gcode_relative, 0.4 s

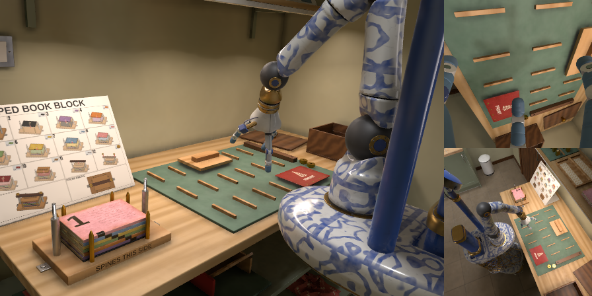R 389 -24 162, 27 -28 -92, 77 -51 38, 113, tips 0 -90 143, 76 44 144, -13 8 147. Base. Camera -265 873 508, 64 -71 -31, -72 -69 8

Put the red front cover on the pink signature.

G91 G1 X-7.9 Y-93.8 Z-17.7 A-2.8 B6.7 C0.0 S113.1
